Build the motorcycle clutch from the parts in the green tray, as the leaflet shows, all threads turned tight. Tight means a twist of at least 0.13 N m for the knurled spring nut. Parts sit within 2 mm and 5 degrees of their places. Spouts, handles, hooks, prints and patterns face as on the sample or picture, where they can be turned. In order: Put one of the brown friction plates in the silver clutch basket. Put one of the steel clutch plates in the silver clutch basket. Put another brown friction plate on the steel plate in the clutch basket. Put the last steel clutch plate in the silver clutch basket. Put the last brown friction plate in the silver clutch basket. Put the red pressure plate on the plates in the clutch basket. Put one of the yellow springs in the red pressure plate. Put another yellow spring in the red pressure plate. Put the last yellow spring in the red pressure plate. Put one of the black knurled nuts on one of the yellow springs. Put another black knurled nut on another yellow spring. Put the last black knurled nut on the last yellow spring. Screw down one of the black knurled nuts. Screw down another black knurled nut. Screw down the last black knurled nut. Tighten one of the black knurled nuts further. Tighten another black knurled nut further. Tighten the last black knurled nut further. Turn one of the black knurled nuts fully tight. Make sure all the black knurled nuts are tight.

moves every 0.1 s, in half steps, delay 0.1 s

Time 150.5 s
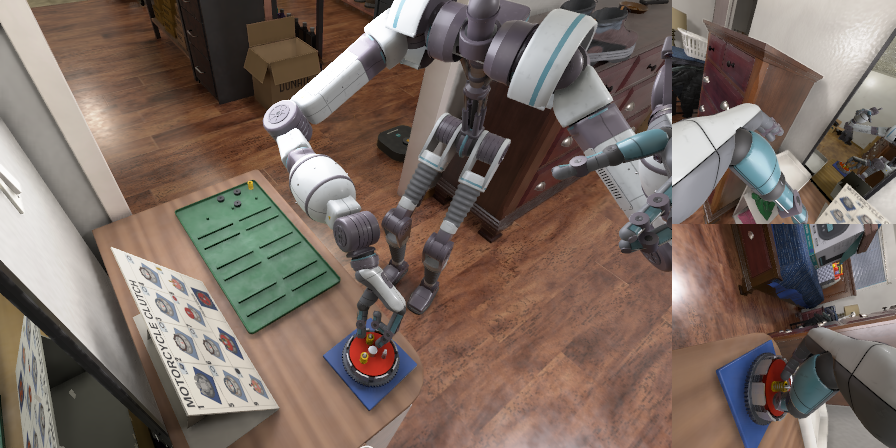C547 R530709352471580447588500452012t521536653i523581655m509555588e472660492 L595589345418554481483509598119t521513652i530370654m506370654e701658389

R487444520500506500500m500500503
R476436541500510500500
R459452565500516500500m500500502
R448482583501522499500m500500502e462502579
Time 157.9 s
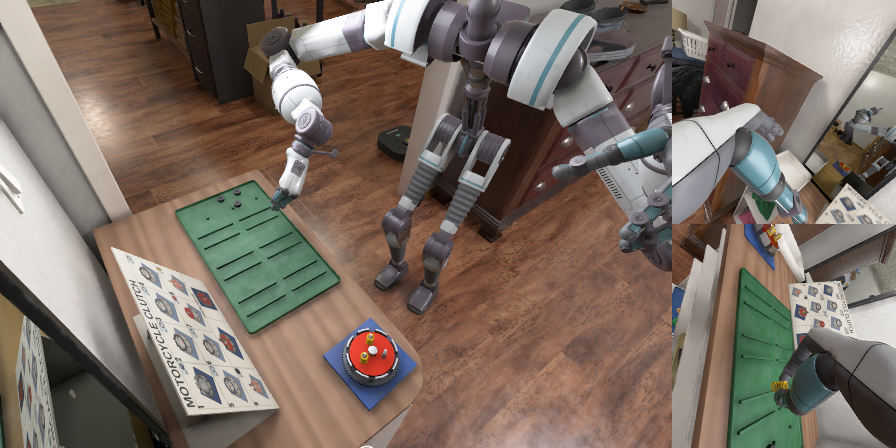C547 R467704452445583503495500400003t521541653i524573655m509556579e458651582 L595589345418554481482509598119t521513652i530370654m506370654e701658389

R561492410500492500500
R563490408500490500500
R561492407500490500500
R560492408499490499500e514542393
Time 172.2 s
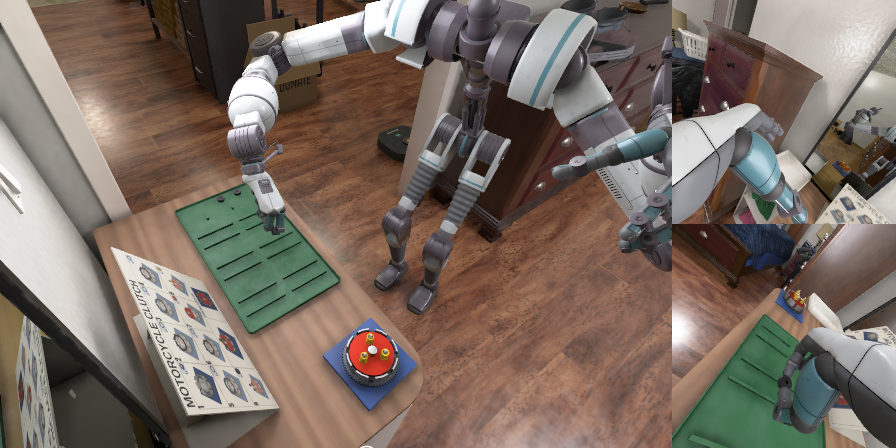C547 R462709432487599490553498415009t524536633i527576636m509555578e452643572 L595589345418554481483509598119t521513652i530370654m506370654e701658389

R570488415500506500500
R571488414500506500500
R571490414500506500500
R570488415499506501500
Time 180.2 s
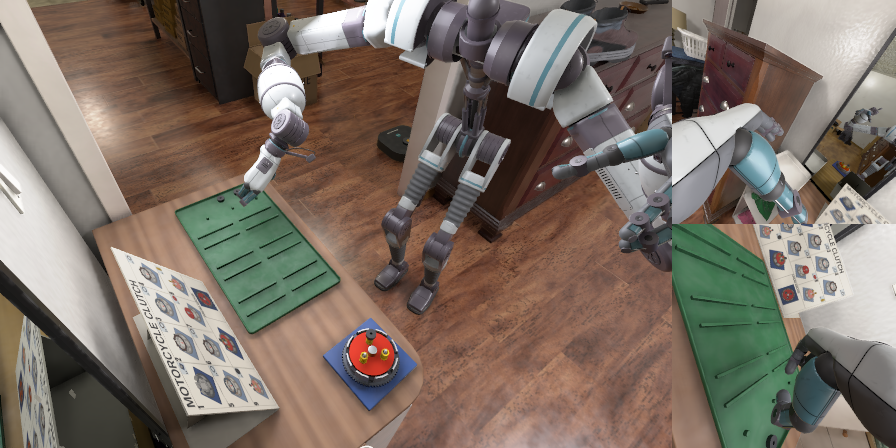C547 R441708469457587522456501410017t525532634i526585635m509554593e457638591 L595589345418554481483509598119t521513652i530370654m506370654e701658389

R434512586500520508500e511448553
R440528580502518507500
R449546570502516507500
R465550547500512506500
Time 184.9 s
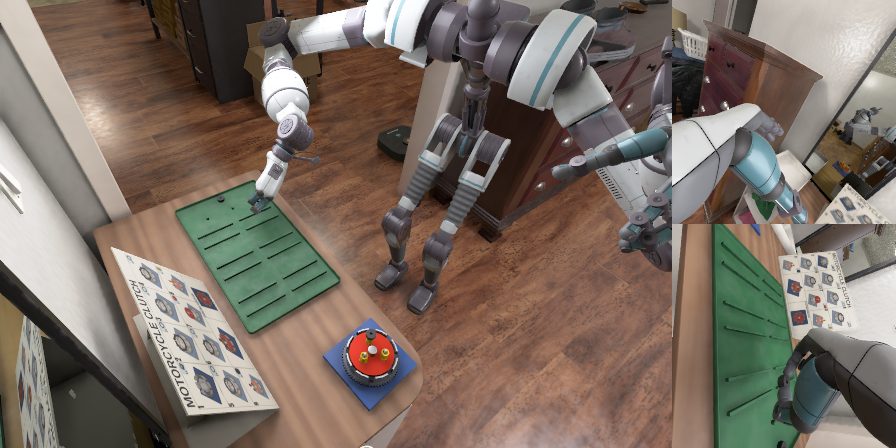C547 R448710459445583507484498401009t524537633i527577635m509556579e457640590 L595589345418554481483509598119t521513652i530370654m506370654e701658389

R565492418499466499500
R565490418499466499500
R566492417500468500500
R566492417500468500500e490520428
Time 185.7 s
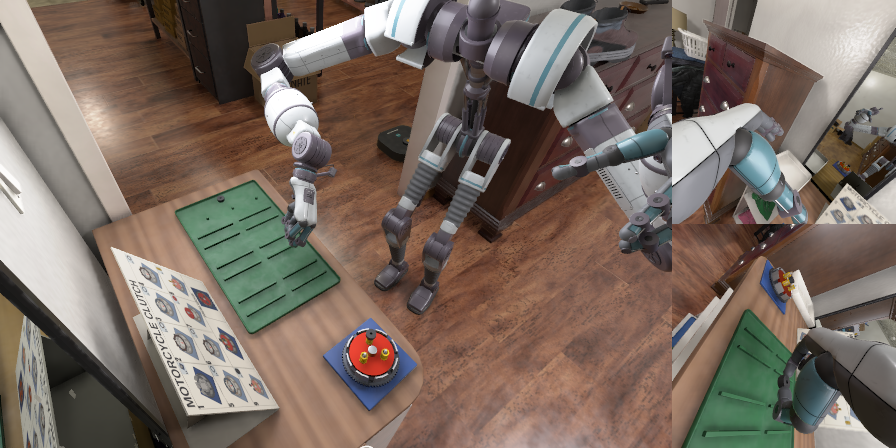C547 R476706422449584481532498405009t524537633i527577635m509556579e453650563 L595589345418554481483509598119t521513652i530370654m506370654e701658389

R563490417499468499500e495500417
R563492417500468500500
R562490415500466500500
R563492417499466499500
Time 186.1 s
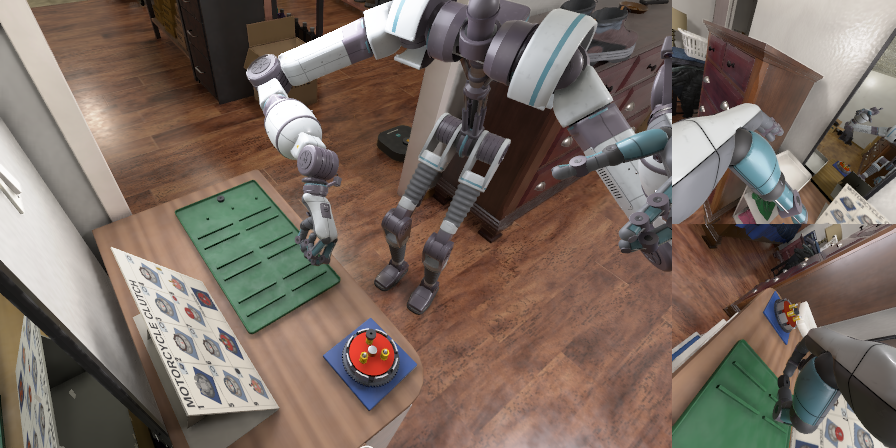C547 R490704403455584469554498416009t524537633i527577635m509556579e453651544 L595589345418554480482509598119t521513652i530370654m506370654e701658389

R563492417500468497500
R563490417500468497500e505478406
R562490415499466499500e507470403
R562492415500466500500t501504499i500496498m500500499
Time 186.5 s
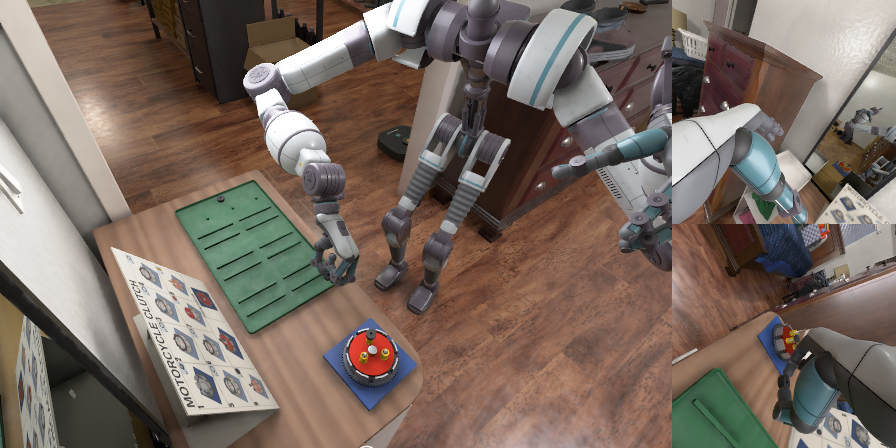C547 R504703385464584459573498431009t524537633i527577635m509556579e454649524 L595589345418554480482509598119t521513652i530370654m506370654e701658389

R562492415500466500500
R562492415499468499500
R562496415499468499500
R562498415500466500500
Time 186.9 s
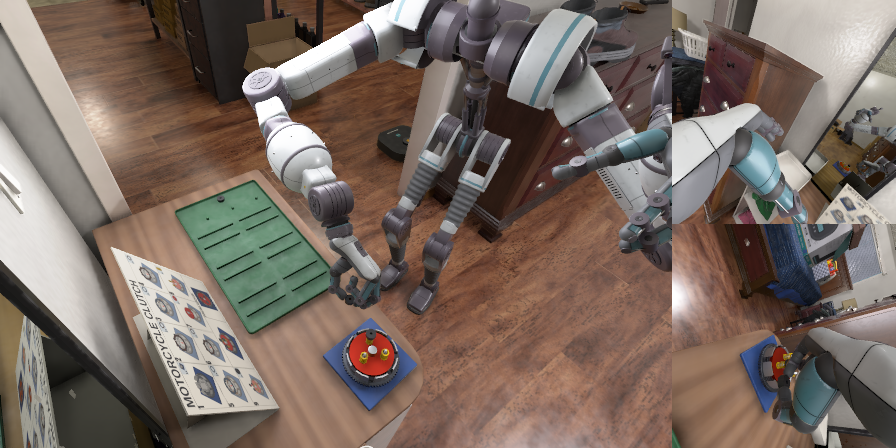C547 R518701366475584451587498451009t524537633i526577635m509556578e458643503 L595589345418554480482509598119t521513652i530370654m506370654e701658389

R562500415500468500500
R559502418500472500500
R554510427500478500500e558512423
R538516450500488500500e543510447
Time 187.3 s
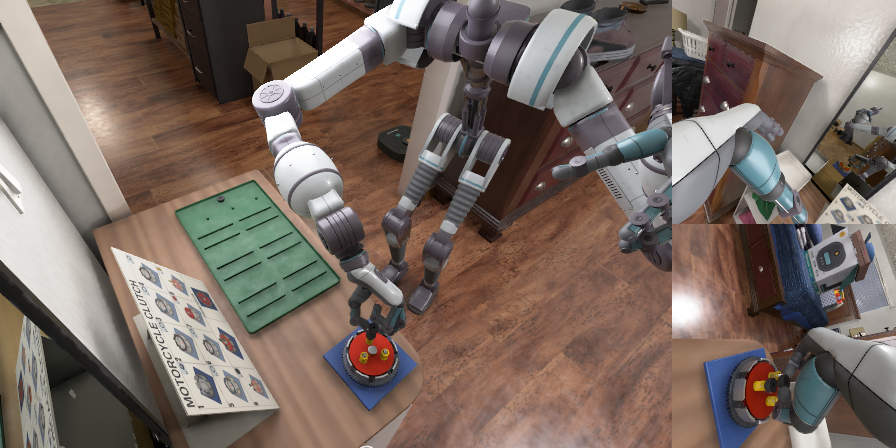C547 R532701348487584447596498473009t524537633i526577635m509556578e468643483 L595589345418554481482509598119t521513652i530370654m506370654e701658389

R519522477e525512476
R505516494e510510495
Re503504500
hold
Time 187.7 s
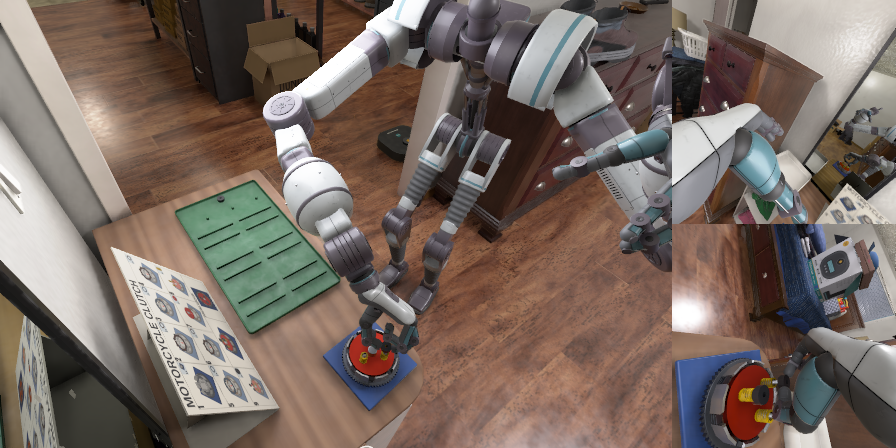C547 R537705341490584447598498478009t524537633i526577635m509556578e475645475 L595589345418554481483509598119t521513652i530370654m506370654e701658389

R500500500
hold
hold
R500502500
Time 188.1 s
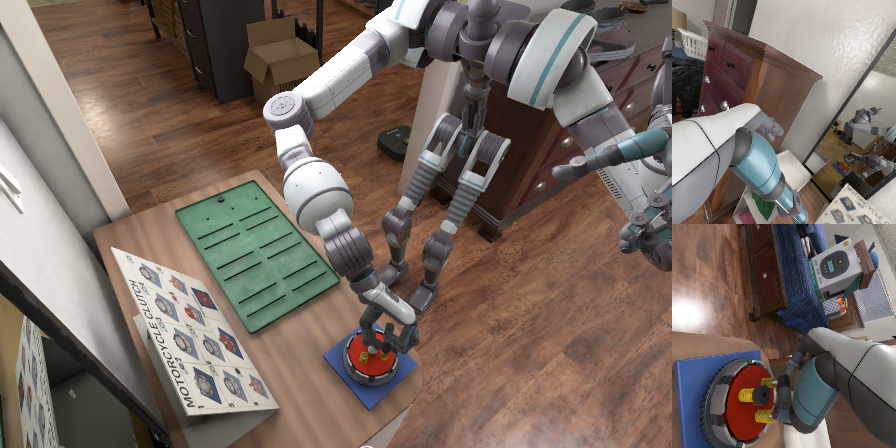C547 R537705341490584447598498478009t524537633i526577635m509556578e475645475 L595589345418554481483509598119t521513652i530370654m506370654e701658389

R500504500
R500506500
R500506500
R500506500
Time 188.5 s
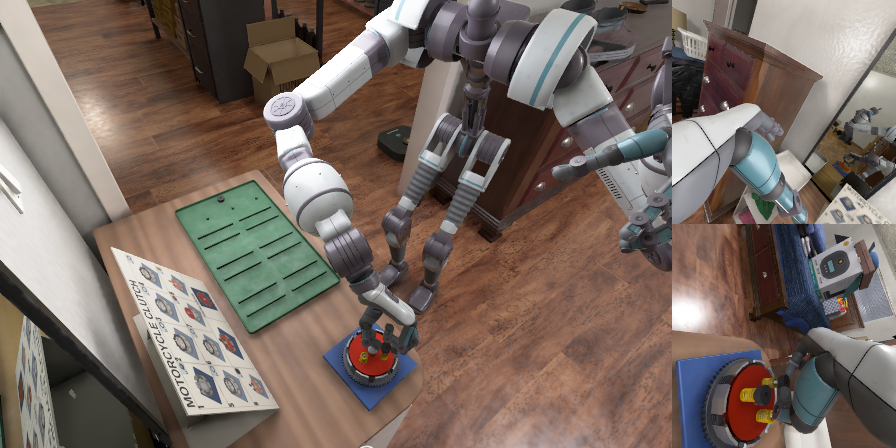C547 R537706341490584447598498478009t524537633i526577635m509556578e475645476 L595589345418554481483509598119t521513652i530370654m506370654e701658389

R500506500
R500506500
R500500500
hold
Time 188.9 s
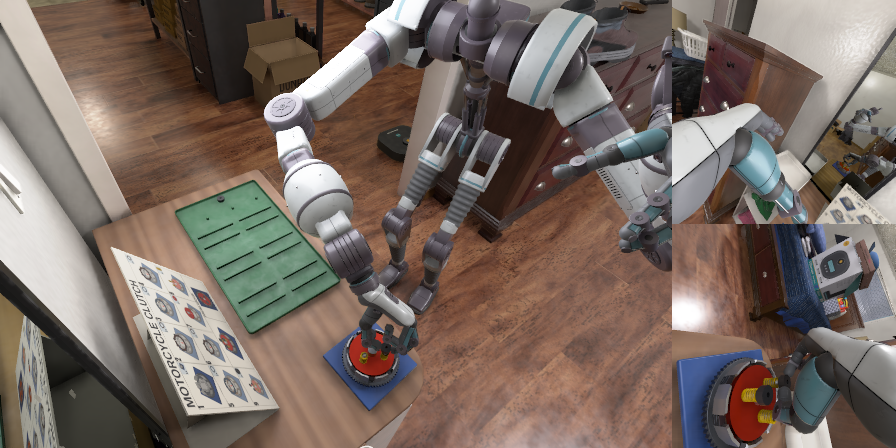C547 R537707341490584447598498478009t524537633i526577634m509556578e476646476 L595589345418554481483509598119t521513652i530370654m506370654e701658389

hold
hold
hold
hold
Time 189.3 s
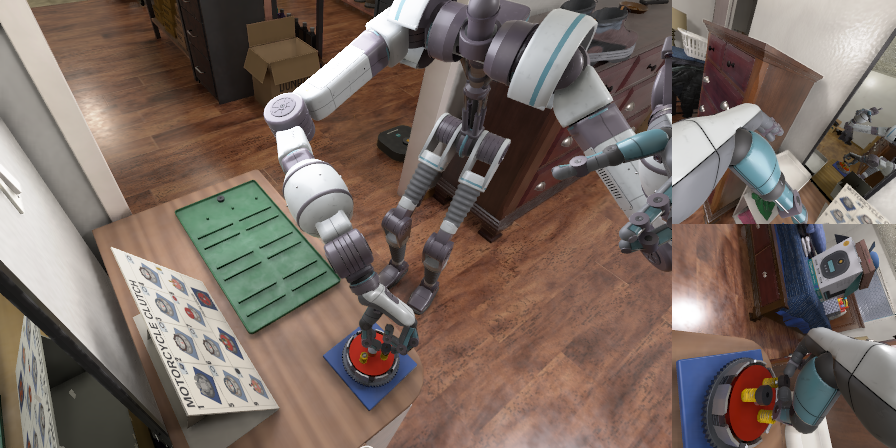C547 R537706341490584447598498478009t524536633i526577634m509556578e475646476 L595589345418554481483509598119t521513652i530370654m506370654e701658389

R500502497
R500504497
R501504499
R501502501
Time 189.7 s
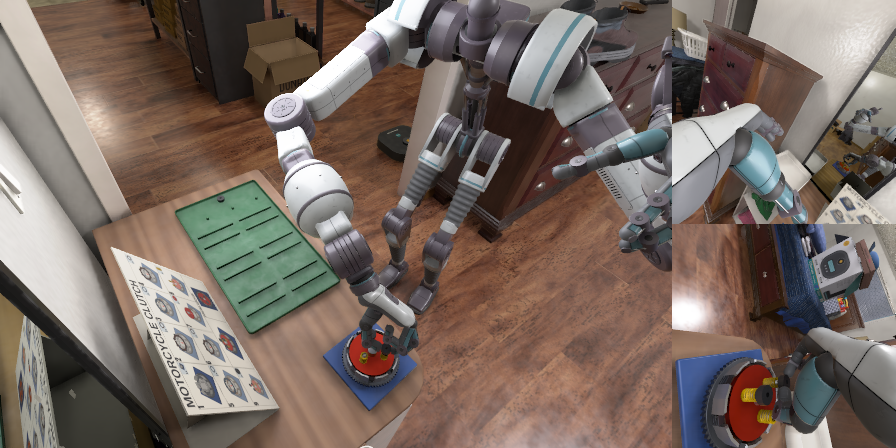C547 R537707340490584447598498478009t524536633i526577634m509556578e476646475 L595589345418554481483509598119t521513652i530370654m506370654e701658389

hold
R499498504
hold
R496500502
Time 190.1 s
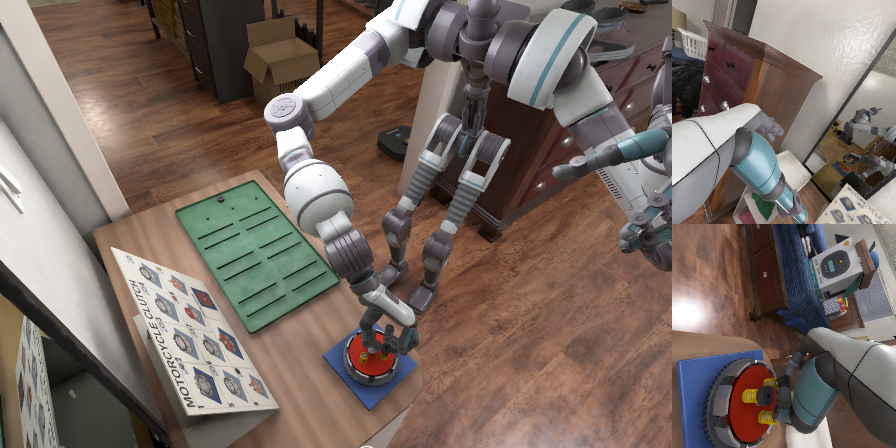C547 R537707341490584447598498478009t524536633i526577635m509556578e476646476 L595589345418554481483509598119t521513652i530370654m506370654e701658389

hold
R497500497
hold
R498500496
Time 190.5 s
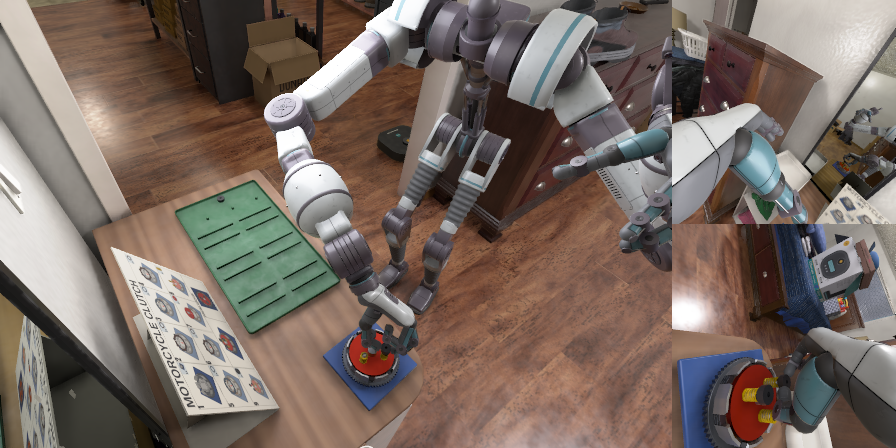C547 R537707341490584447598498478009t525537633i526577635m509556578e476646476 L595589345418554481483509598119t521513652i530370654m506370654e701658389

R500500497
R501500499
R501502501
R500502503
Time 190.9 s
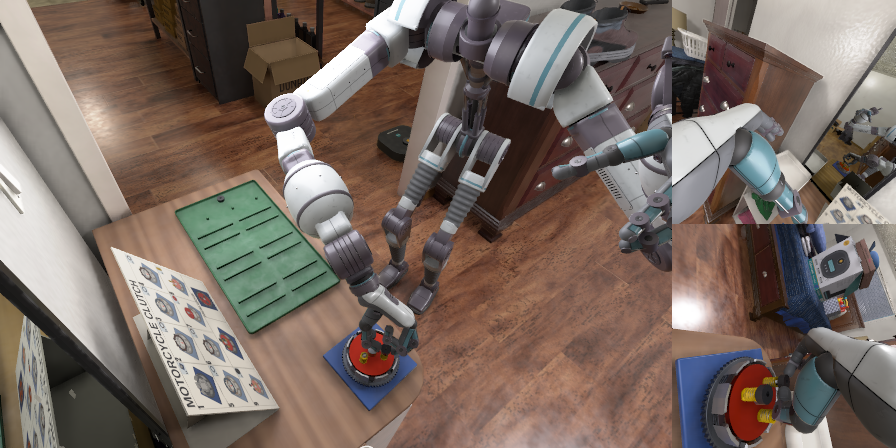C547 R537707340490584447598498478009t525537633i526577635m509556578e476646475 L595589345418554481483509598119t521513652i530370654m506370654e701658389

hold
hold
hold
hold
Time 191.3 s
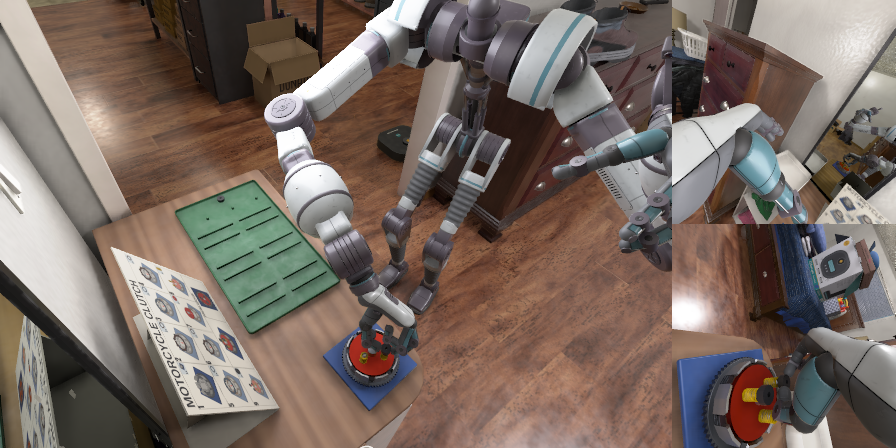C547 R537707340490584447598498478009t525537633i526577635m509556578e476646476 L595589345418554481483509598119t521513652i530370654m506370654e701658389

R500504500
R500506500
R500506500
R499504501
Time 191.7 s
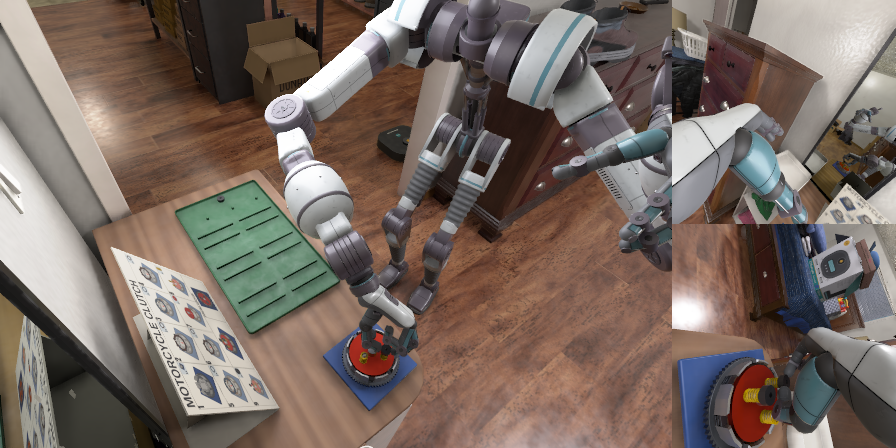C547 R537708340490584447598498478009t525537633i526577635m509556578e476647476 L595589345418554481483509598119t521513652i530370654m506370654e701658389

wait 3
Rt500501500i500498500
Rt501500500i500499500
Rt500499500i500501500
Rt500499500
Rt500499500i500501500
Rt500498500i500501500
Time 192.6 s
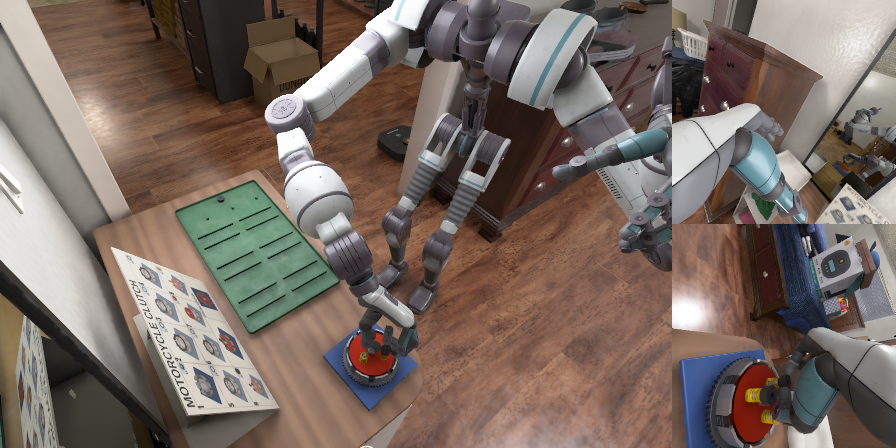C547 R537708341490584447598498478011t524536633i526579635m509556578e476647476 L595589345418554481483509598119t521513652i530370654m506370654e701658389

Rt500495500i499504500
Rt500497500i499505499
Rt500498500
Ri500502500m500499506
R500492500m500498509
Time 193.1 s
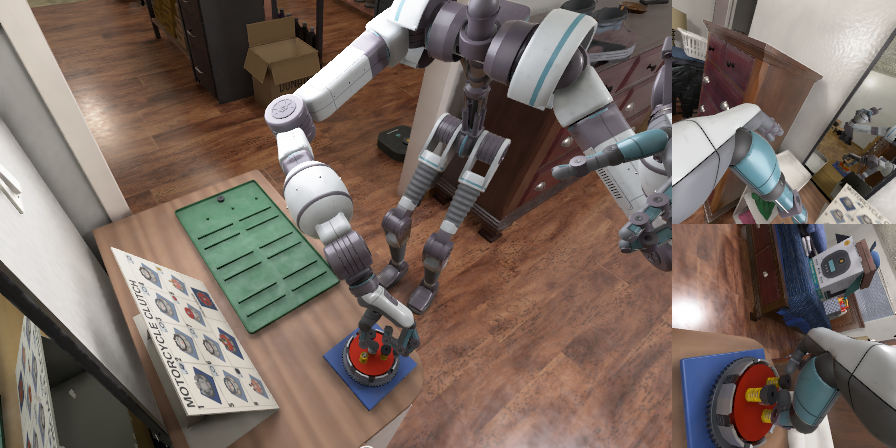C547 R537708341490584447598498478017t524532633i526584634m509556578e476647476 L595589345418554481483509598119t521513652i530370654m506370654e701658389

R499476501m500498509
R484464518500504497500m500500508
R462464544501512496500m500501506e454478547
R442476566501520493500e439480572
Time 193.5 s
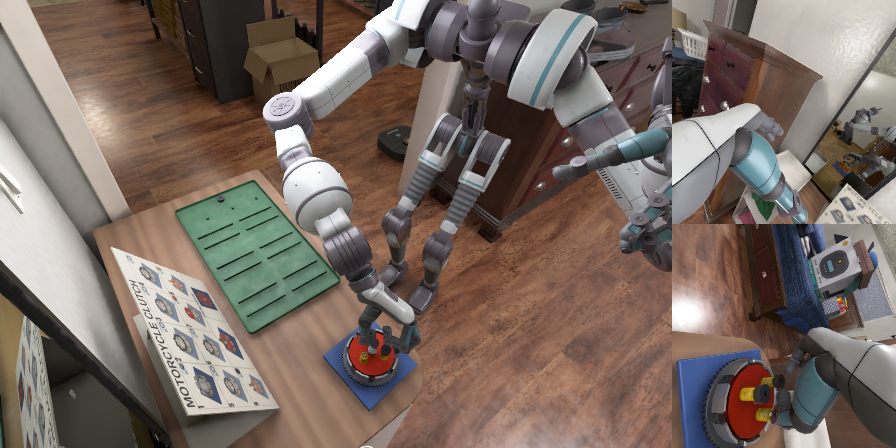C547 R536704342490584447597497477016t524532633i526584635m509553588e474645477 L595589345418554481483509598119t521513652i530370654m506370654e701658389

R432490576501528490500
R430506582504534487500
R430508582504536487500m500500501
R428506581504536487500
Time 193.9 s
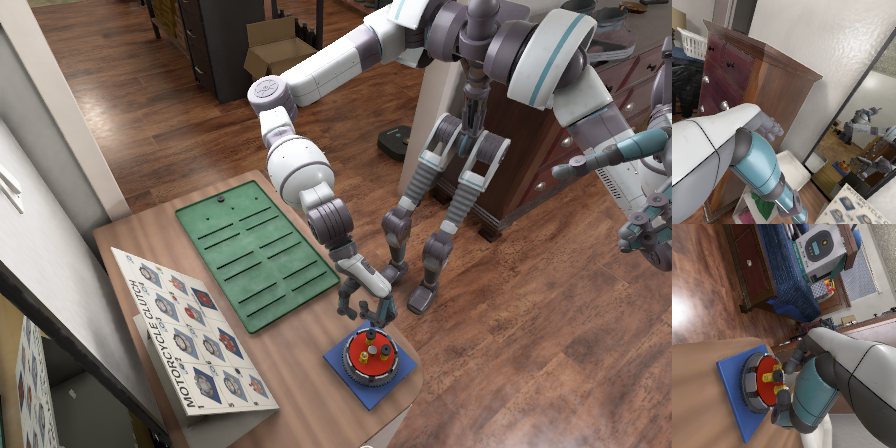C547 R522701358485586451590492458017t524532633i526584635m509554592e461643496 L595589345418554481483509598119t521513652i530370654m506370654e700658389

R428508584505536488500e465508603
R427506582504536490500e472508604
R428506581502536489500
R428506581502536489500
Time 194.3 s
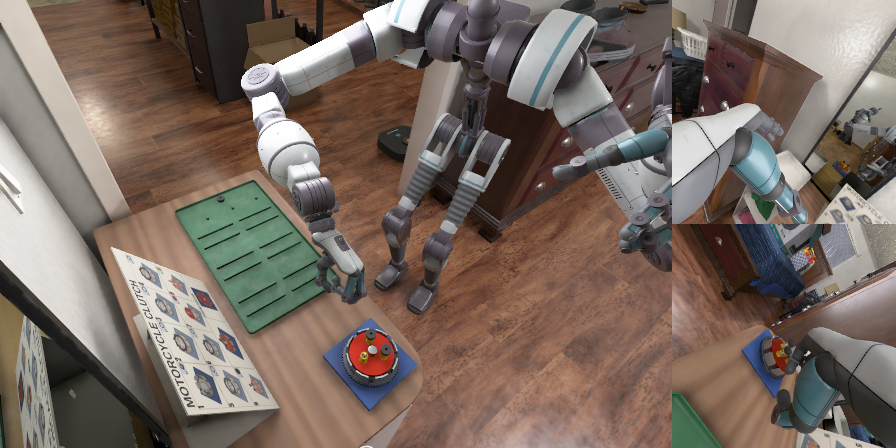C547 R506703376480588458575486435017t524532633i526584635m509554593e454645518 L595589345418554481483509598119t521513652i530370654m506370654e701658389

R428508581504536490500
R427506579504536490500
R427506579502536489500
R427506582502536489500e497496595
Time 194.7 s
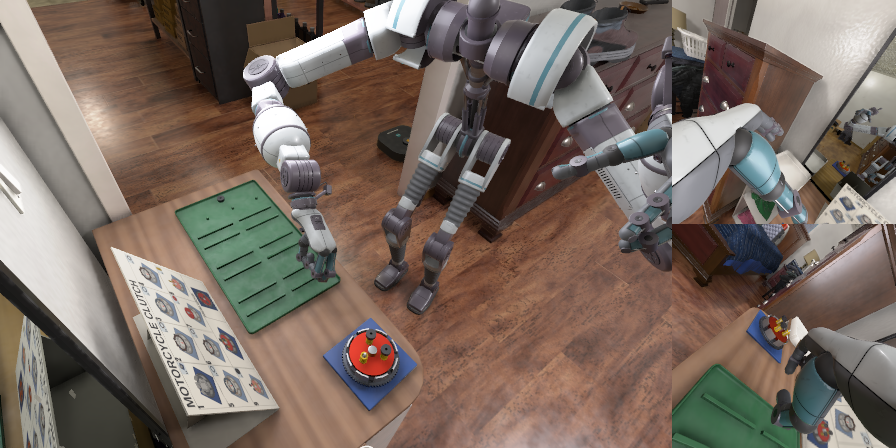C547 R491704393477591465553482417017t524532633i526584635m509554593e452649540 L595589345418554481483509598119t521513652i530370654m506370654e700658390

R427506582504536490500e500490592
R427504579505536488500
R427506579504536487500
R425508581502536489500
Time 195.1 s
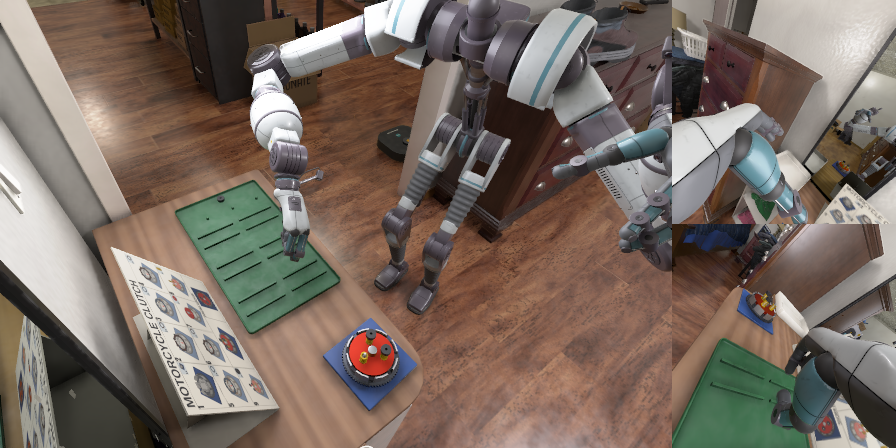C547 R475705411477594473528480406017t524532633i526584635m509554593e452647560 L595589345418554481483509598119t521513652i530370654m506370654e700658389

R425506581504536490500
R428506581504536490500
R427506579504536490500e507466569
R425506581504536490500
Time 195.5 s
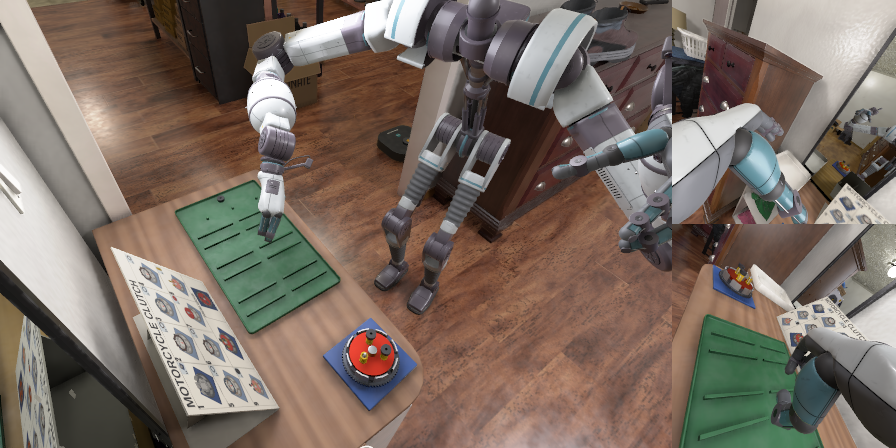C547 R459706429480596481500481402017t524532633i526584635m509554593e454644578 L595589345418554481483509598119t521513652i530370654m506370654e700658390

R425506581504536490500
R427508582505536488500
R424506582505536488500
R423504581504536490500
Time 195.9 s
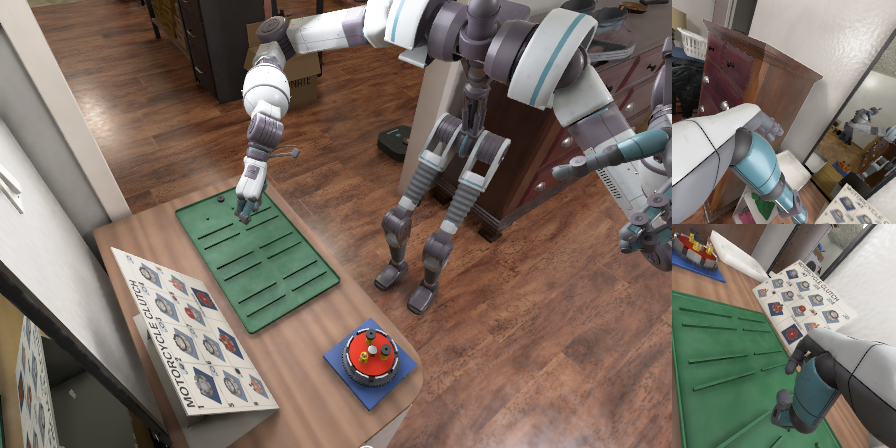C547 R444708447484598489472484405017t524532633i526584635m509554593e456636591 L595589345418554481483509598119t521513652i530370654m506370654e700658390

R425506581504536490500
R425506581504536490500
R425508581504536490500
R428518578502536489500e507464528
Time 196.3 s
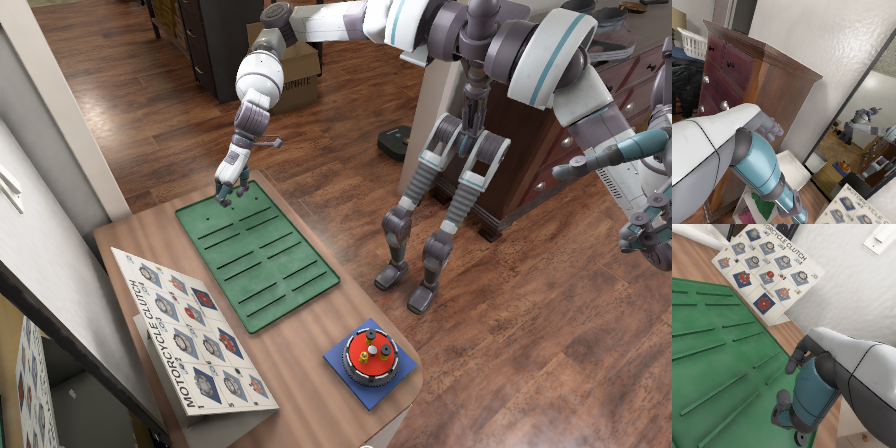C547 R428709465490599494447490416017t524532633i526584635m509554593e458628601 L595589345418554481483509598119t521513652i530370654m506370654e700658390

R434536572502534489500
R449548556504528493500
R470552532504518496500
R488538513501508499500
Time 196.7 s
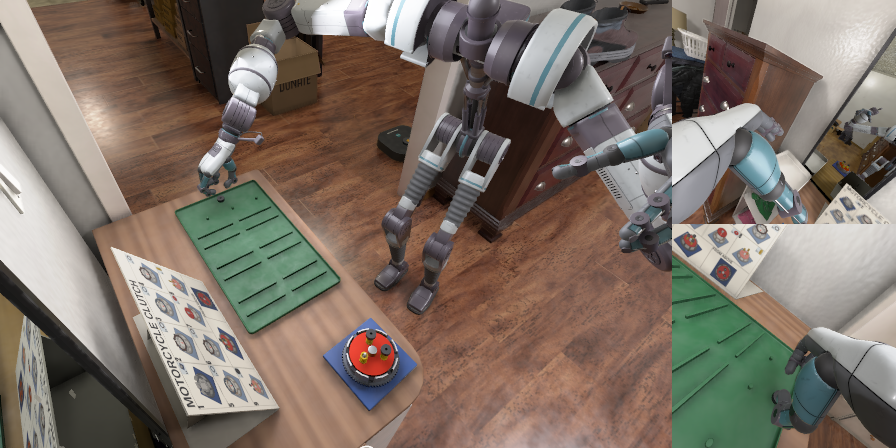C547 R414716480497600498428496431017t524532633i526584635m509554593e460623606 L595589345418554481483509598119t521513652i530370654m506370654e701658389

hold
R500502500
hold
hold
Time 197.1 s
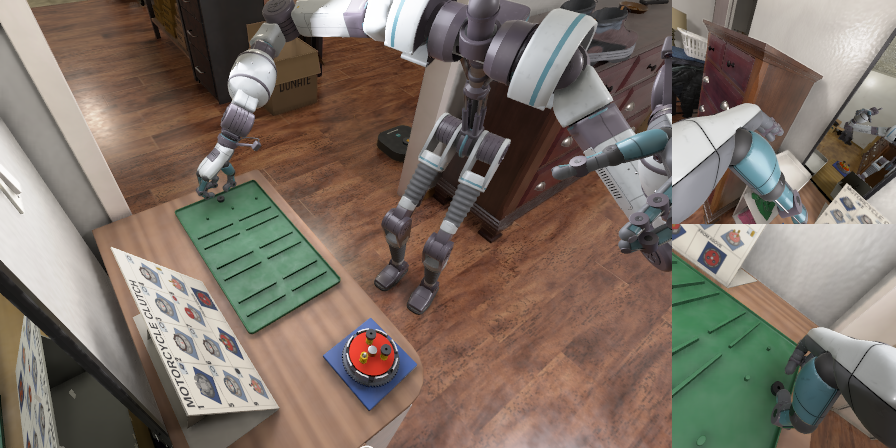C547 R413721482498600498425497434017t524532633i526584635m509554593e460625605 L595589345418554481483509598119t521513652i530370654m506370654e701658389

R500510500
R500522500
R500530500
R500530500
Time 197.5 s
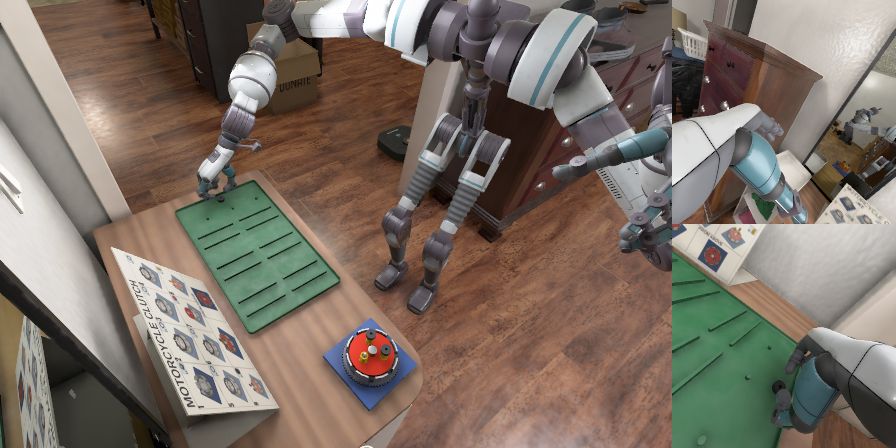C547 R413723482498600498425497434017t524532633i526584635m509554593e460626605 L595589345418554481483509598119t521513652i530370654m506370654e701658389

R500524500
R500516500
hold
R500502500
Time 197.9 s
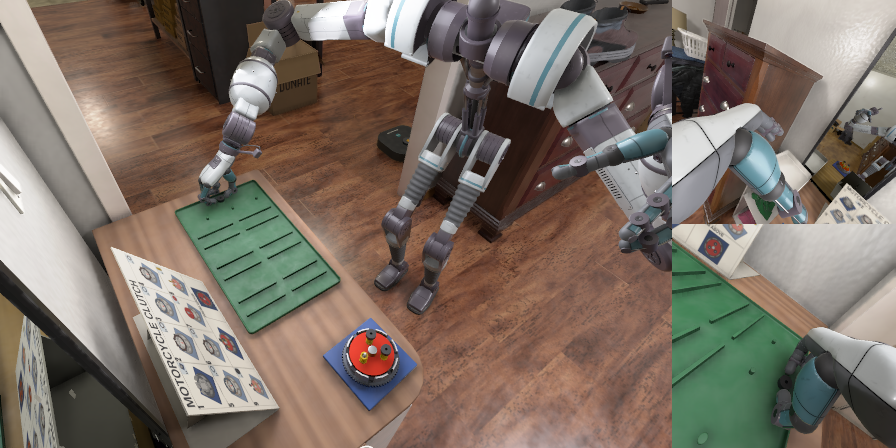C547 R412728482498600498425497434017t524532633i526584635m509554593e460629604 L595589345418554481483509598119t521513652i530370654m506370654e701658389

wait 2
Rt500503500i500497500
Rt500505500i500495500
hold
Ri501495500
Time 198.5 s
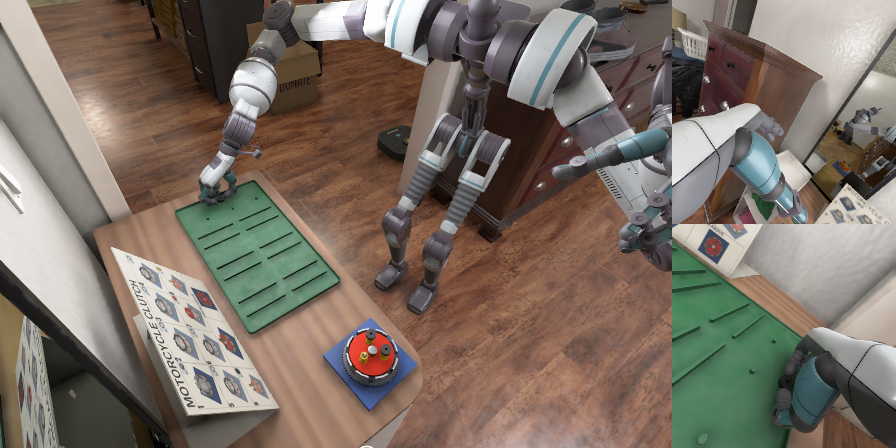C547 R412728482498600498425497434013t524534633i526582635m509554593e460629604 L595589345418554481483509598119t521513652i530370654m506370654e701658389

Ri501495500
Rt500497500i500499500
Rt500499499i500499499m500500499
Rt500502498i500498498m500499496
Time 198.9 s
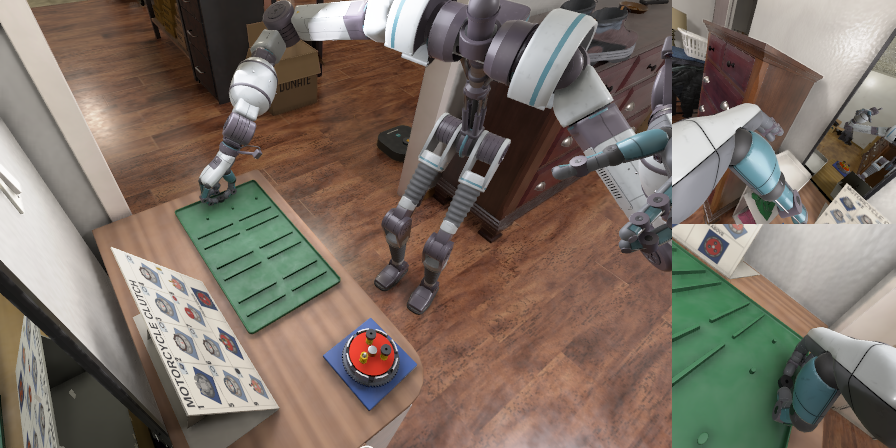C547 R412728482498600498425497434010t524536633i526578635m509554593e460629604 L595589345418554481483509598119t521513652i530370654m506370654e701658389

Rt500503499
Rt500503499i500496499m500500496
Rt500503500m500500496
Rm500500496
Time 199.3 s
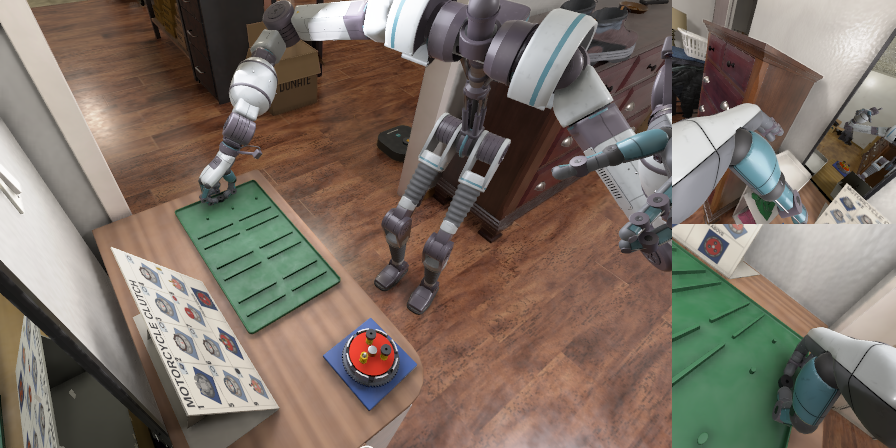C547 R412728482498600498425497434009t524536632i526577634m509554589e460629604 L595589345418554481483509598119t521513652i530370654m506370654e701658389

Rm500500496
R501494499t501504499i501496499m500500496
R501482499m500500496
R505462494500498500500
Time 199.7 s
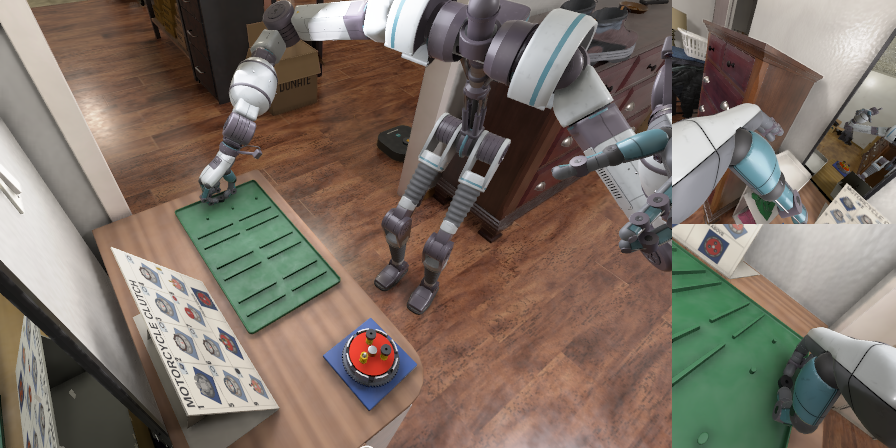C547 R413728482498600498425497434009t524536633i526577635m509554584e460629604 L595589345418554481483509598119t521513652i530370654m506370654e701658389

R513440482501494499500t500504499m500501497
R530436462501488499500
R548450439500484500500
R562470421500482500500m500501498e486522465
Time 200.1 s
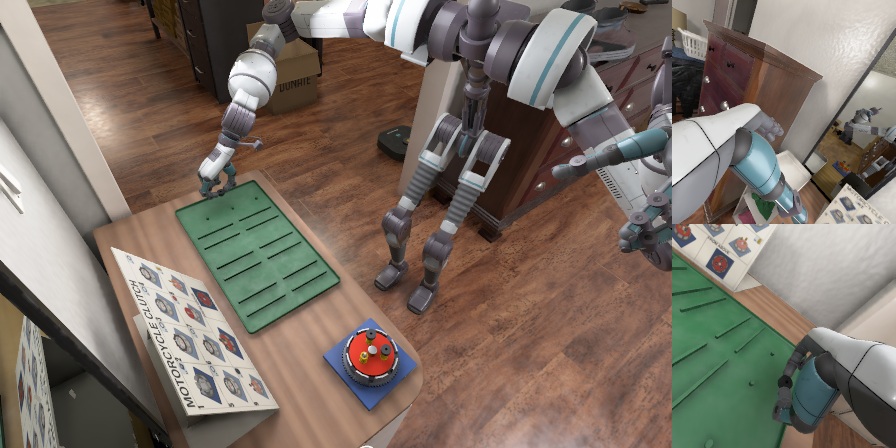C547 R416717478498600499428498430009t524536633i527576635m509555580e459626604 L595589345418554481483509598119t521513652i530370654m506370654e701658389

R567484415500480500500
R566488414500480500500
R569492414501480499500
R569490414499482499500
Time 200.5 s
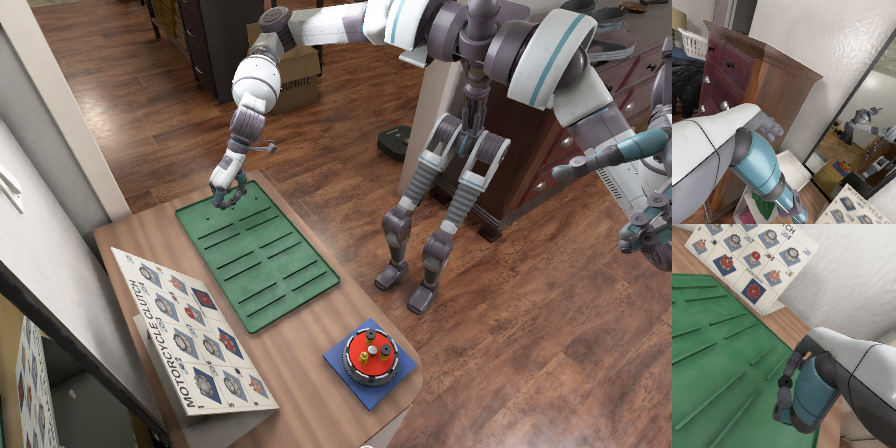C547 R431712458498600498440498420009t524536633i527576635m509556578e456635591 L595589345418554481483509598119t521513652i530370654m506370654e701658389

R569492414499482499500
R569490414500480500500e489538430
R569490414500480500500e490534425
R567490415499482499500e494534424
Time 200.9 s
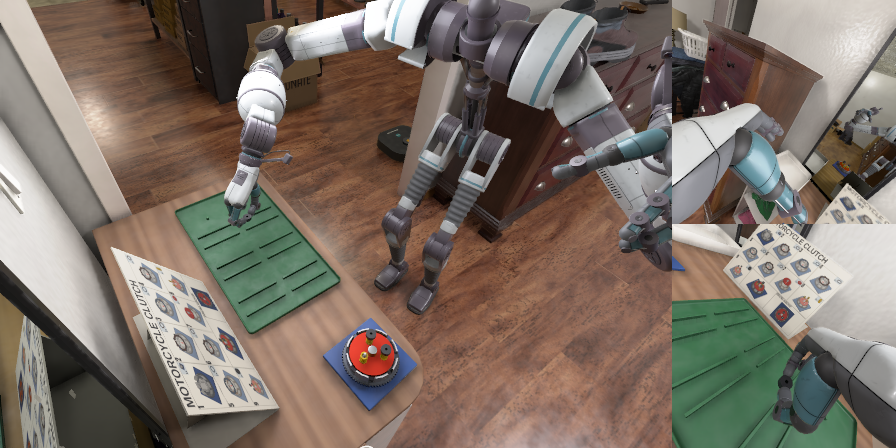C547 R444710442499600498451498413009t524536633i527576635m509556578e454642581 L595589345418554481482509598119t521513652i530370654m506370654e701658389

R567492415499482499500e497536421
R567492415500480500500e498534417
R569492414500480500500e501530414
R569490414500482500500e502526412
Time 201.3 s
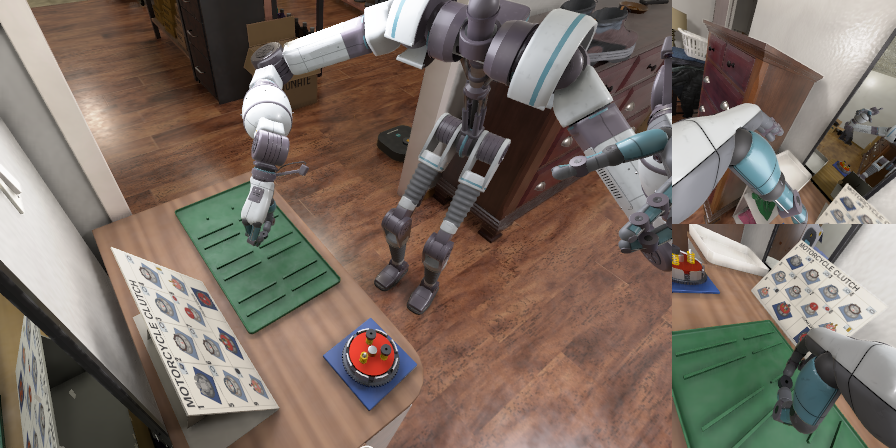C547 R459709423499600498463498407009t524536633i527576635m509556578e453650564 L595589345418554481483509598119t521513652i530370654m506370654e701658389

R569490414499482501500e506524411
R569492414497480500500e509520410
R569488414499480499500
R567490415500482500500
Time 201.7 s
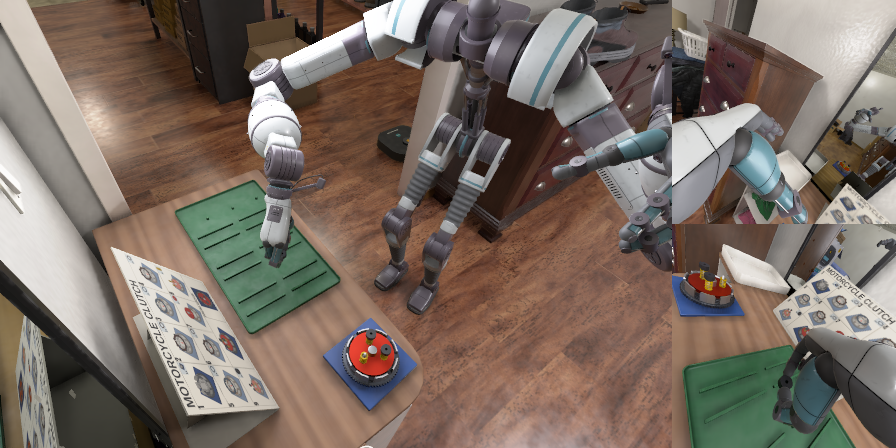C547 R474706405499600498477498403009t524536633i527576635m509556578e454655544 L595589345418554480482509598119t521513652i530370654m506370654e701658389

R567490415500482500500
R569492414499480499500e519506406
R569490414497480500500e522502406
R567490415499482501500e526500407
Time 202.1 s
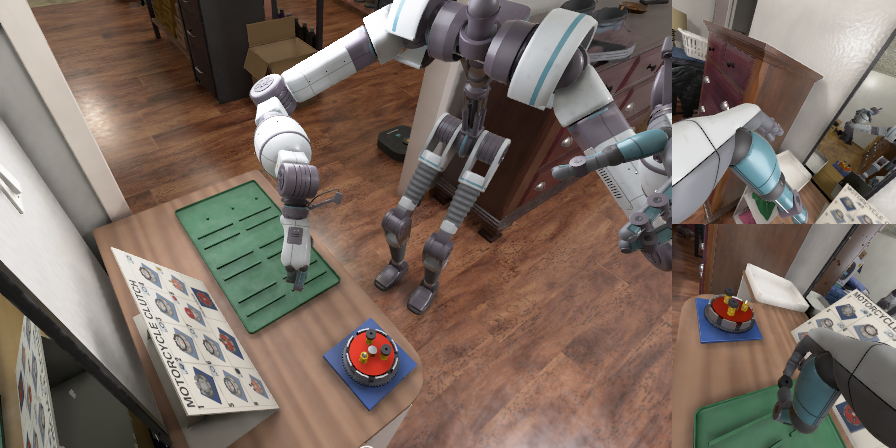C547 R488705386500600498491498400009t524536633i527576635m509556578e458657524 L595589345418554481482509598119t521513652i530370654m506370654e701658389

R567492415500482500500e530500405
R567492412499482499500e534498407
R569496414499482499500e539496408
R567494415497480500500
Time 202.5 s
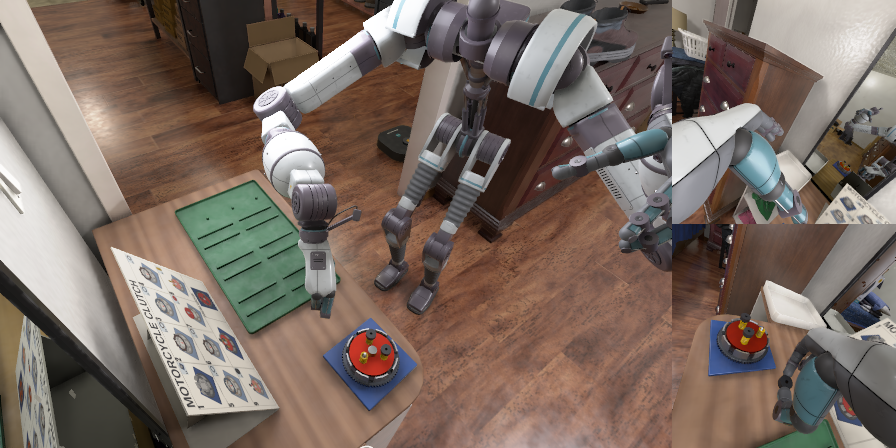C547 R503703368501600498505498400009t524536633i527576635m509556578e464657503 L595589345418554481482509598119t521513652i530370654m506370654e701658389

R567498415499480501500
R566500417499484501500
R563506420499486499500
R550514437499490499500
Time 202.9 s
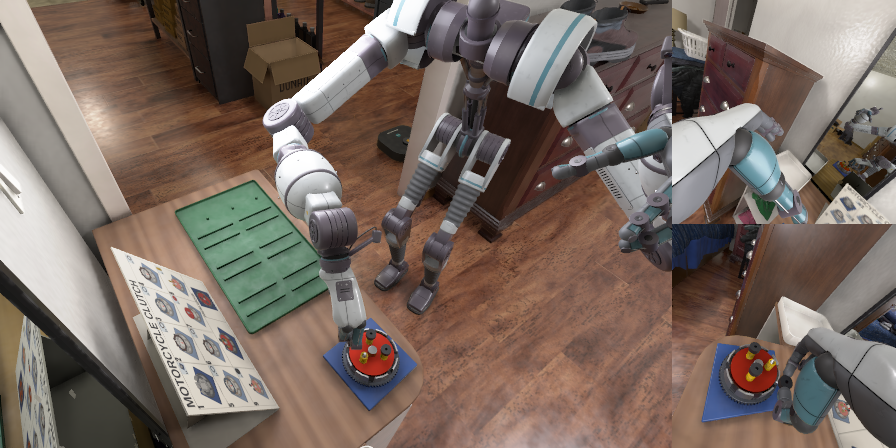C547 R519703347501600498520498402009t524536633i527576635m509556578e478656479 L595589345418554480482509598119t521513652i530370654m506370654e701658389

R530522462e530500465
R512520484
R501510499
Rt501504499
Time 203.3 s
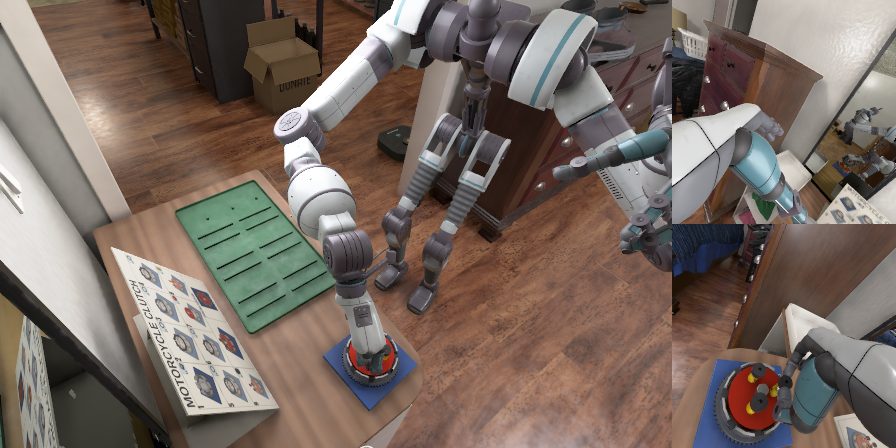C547 R525706340501600498523498403009t524536633i527576635m509556578e482655474 L595589345418554481483509598119t521513652i530370654m506370654e701658389

hold
hold
R500502497
hold
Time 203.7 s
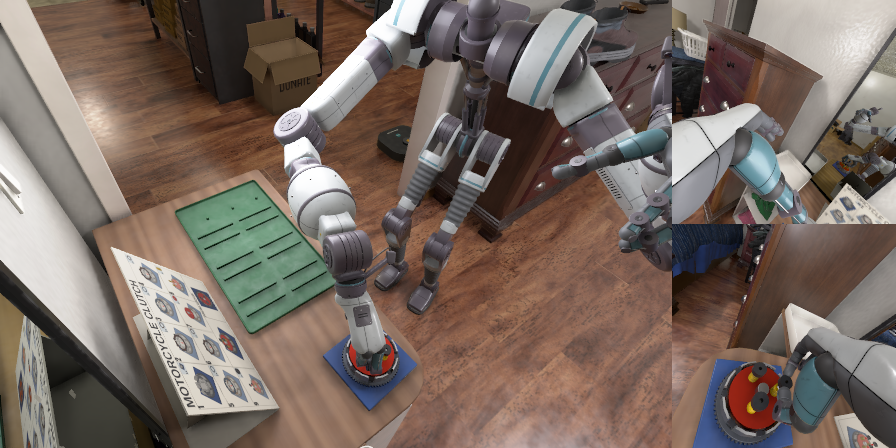C547 R525707340501600498523498403009t524536633i527577635m509556578e482656475 L595589345418554481483509598119t521513652i530370654m506370654e701658389

hold
hold
hold
R499504499
R499506499
